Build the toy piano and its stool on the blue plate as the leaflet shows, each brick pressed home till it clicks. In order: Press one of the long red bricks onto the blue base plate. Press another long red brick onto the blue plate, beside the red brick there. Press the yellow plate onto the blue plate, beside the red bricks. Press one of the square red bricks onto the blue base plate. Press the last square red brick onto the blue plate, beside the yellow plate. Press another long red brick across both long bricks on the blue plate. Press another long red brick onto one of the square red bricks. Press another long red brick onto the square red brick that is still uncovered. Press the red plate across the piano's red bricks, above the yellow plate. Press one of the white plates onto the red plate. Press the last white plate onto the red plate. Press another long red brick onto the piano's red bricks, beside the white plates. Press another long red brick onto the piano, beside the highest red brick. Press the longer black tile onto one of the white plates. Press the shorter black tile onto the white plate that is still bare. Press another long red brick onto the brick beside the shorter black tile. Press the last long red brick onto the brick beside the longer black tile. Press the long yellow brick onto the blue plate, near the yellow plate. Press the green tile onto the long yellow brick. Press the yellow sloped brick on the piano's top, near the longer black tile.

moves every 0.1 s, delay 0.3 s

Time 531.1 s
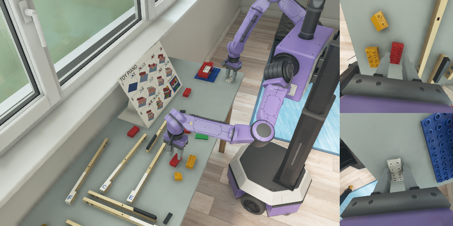C541 R594755624500600500424500564033e634628635 L507747462500600500413500550033e590701452

R500500500
R500498500
R500490500
R499480501e510486497
R492466506500498500500e517482502
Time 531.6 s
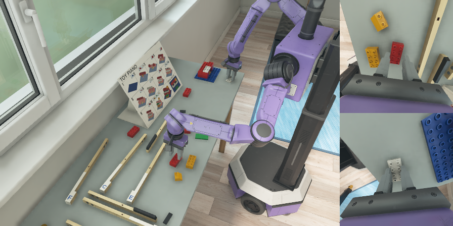C541 R594755624500600500424500564025e634628635 L507747462500600500413500550033e590701452

R483458513500495500500
R467460526500490500500
R453469538500487500500
R442478547500485500500e493526532
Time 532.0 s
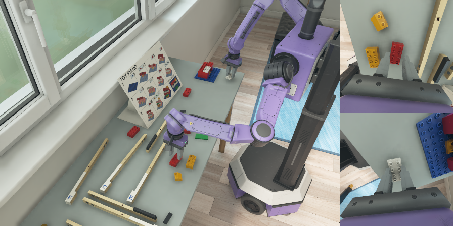C541 R591746626500600500422500563025e639622635 L508747462500600500413500550033e590701452

R440485549500484500500e487534529
R448493543500486500500e485535522
R461501533500489500500e485532514
R476506520501493501500
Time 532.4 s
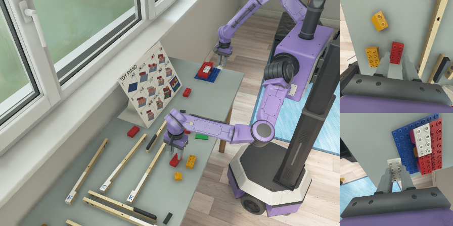C541 R574737640500600500413500549025e639629645 L507747462500600500413500550033e590701452

R487509510501496501500
R494507503
R498505501500499500500
R499503501500499500500
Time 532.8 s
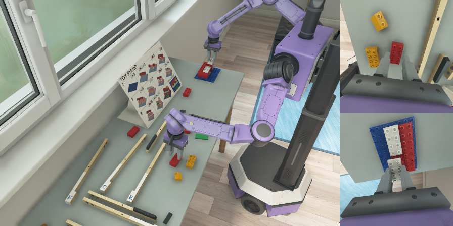C541 R564738649500600500408500540025e635637649 L507747462500600500413500550033e590701452

hold
hold
hold
R500503499
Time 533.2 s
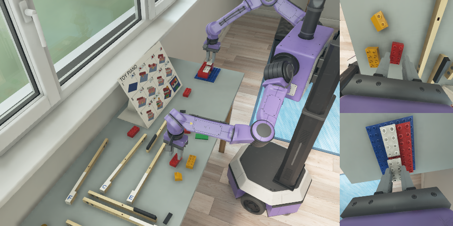C541 R563739649500600500408500539025e634639649 L507747462500600500413500550033e590701452

R500506498
R500507499
R500506499
hold
R500502499
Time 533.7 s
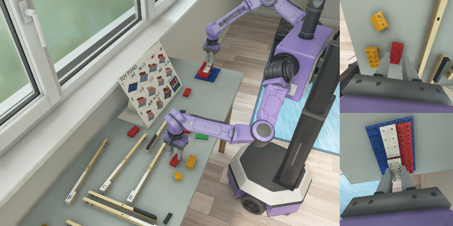C541 R563740649500600500408500539025e634639649 L507747462500600500413500550033e590701452

R500501499
R500503499
R500505500
R500507500
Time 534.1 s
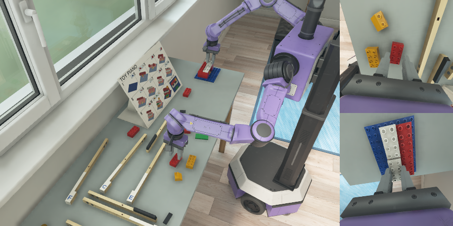C541 R563742649500600500408500539025e633640648 L507747462500600500413500550033e590701452

R500510500
R500512500
R500515500
R500517500
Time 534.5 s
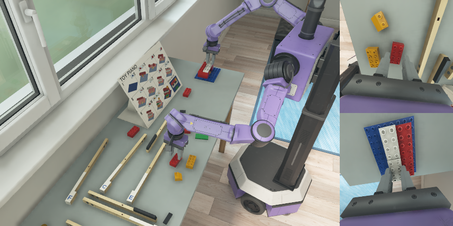C541 R563742649500600501408499539025e633640648 L508747462500600500413500550033e590701452

R500515500
hold
hold
R500507500 L498501502499491500538
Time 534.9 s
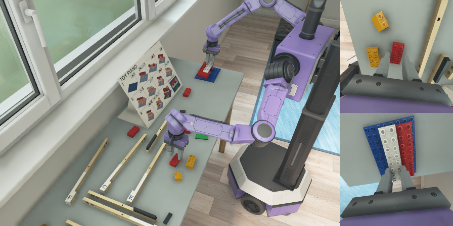C541 R563743649499600501408499539025e632641648 L508747462500600501413500550033e590701452

R500501500 L498501501499481500500
R500499500 L498500501499469499500e500495498
L499499501500459500500
L501499500500450500500e500493497
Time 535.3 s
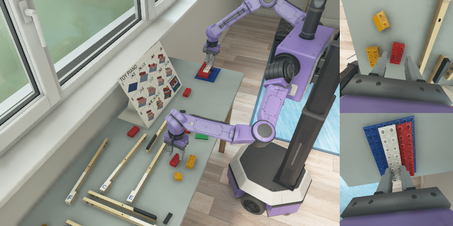C541 R563743649500600501408499539025e633641648 L508747462500600500409500542072e590701452

L501499500500443500500
L501499500500439500500e500491496
L500500501500439500500
L501500500500444500500e501494497
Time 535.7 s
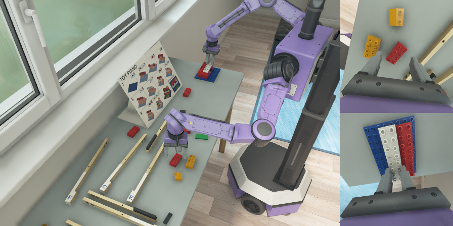C541 R563743649500600500408500539025e633640648 L508747462500600500400500498071e590699451

L501500500500452500500
L501499500500461500500
L501501500500470500500
L500509501500481500500e500502501
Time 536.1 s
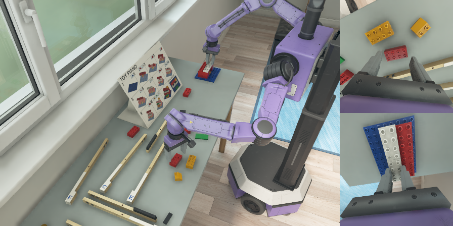C541 R563743648500600500408500539025e633640648 L508747462500600500424500435071e591696449

L500518500
L500522500
L500521500
L501516500
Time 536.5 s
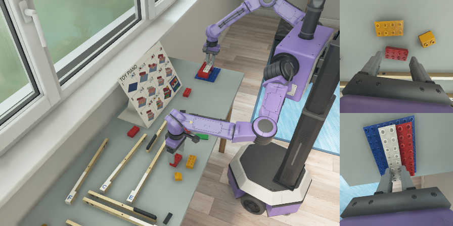C541 R563742649500600500408500539025e633640648 L508749462500600500450500414071e591695449

L501510500
hold
R500499500500500500510 L500502500500500500460
R500499500500500500508 L500500500500499500460
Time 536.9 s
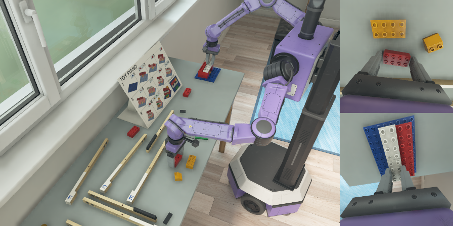C541 R563743649500600500408500539025e633640648 L508755462501600500450500413071e591696450

L500500500500500500460
L500500500500500500490
L500498500500500500490
R501495500 L500491500500500500490
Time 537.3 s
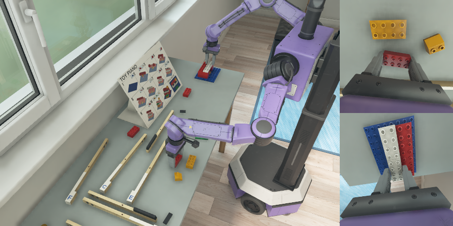C541 R563742648500600500408500539033e633640648 L508756462501600500450500413062e591696450

R502490499 L500480502
R506488495500497500500 L502468509e501495498
R513491488499494500500e510487503 L504461519
R526493476499488500500e515480502 L509466538500499500500
R539495464500483500500e519473499 L512476555
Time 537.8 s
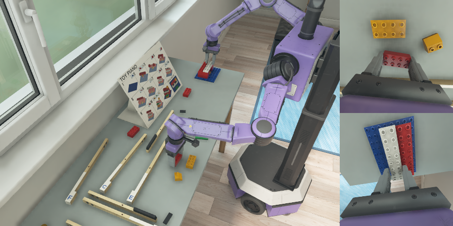C541 R563740648500600500408500539033e634638648 L508752462500600500450500413062e591695449

R549495453500478500500e521468494 L516487570500498500500
R554495447500476500500e521468491 L518493578
R557495445500474500500e521470489 L519496582501498500500
R558496445500474500500e519472486 L519497585
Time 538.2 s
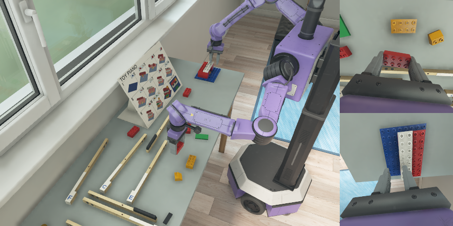C541 R570738642500600500404500528033e637633648 L510742473500600499451499413062e590693449

R559496445500474499500e517475484 L519497585501498499500
R559496444499474499500e515478481 L519496585
R558496444499474499500e513480480 L519496584501498500500
R557497446499474499500e511482478 L519496584
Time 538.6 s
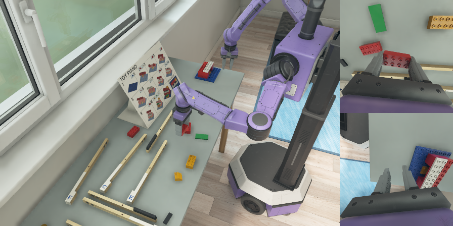C541 R588737623499600501400499499033e644622644 L516740499500600499453499412062e584687450

R552501451500476499500e506487476 L520497584501498500500
R545506459500480499500e500492475 L519497584
R531511471500485499500 L519497585e459456567
R518514483499489499500 L519497585502498500500e466465571
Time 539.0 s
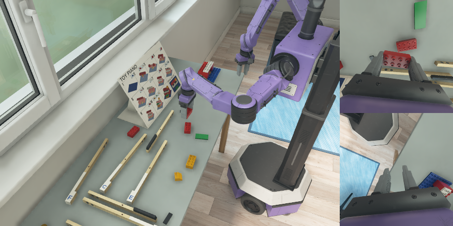C541 R607735604499600500405499469033e649615637 L523739527500600499454499411062e568671459

R508512492 L519497586e472473576
R503507497 L519497586502498500500e479478578
L519496586e485484580
L519496586501498500500e491491580
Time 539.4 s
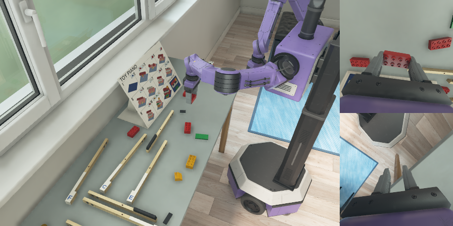C541 R620739593500600501413500450033e647613628 L530737558500600499456499410062e552652487

L518496586e498496580
L518496586e504501579
L518496586501499501500e510507578
L519495586502498501500
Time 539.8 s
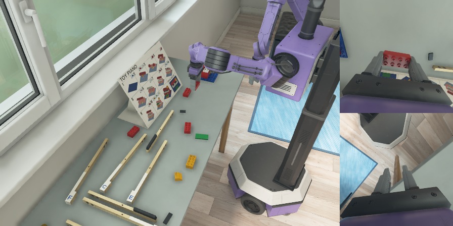C541 R620740592500600500414500449033e647614628 L536736583500600499458499409062e548648507

L519496583
L517498578502498500500
L514504564e525522557
L510509547e519525542
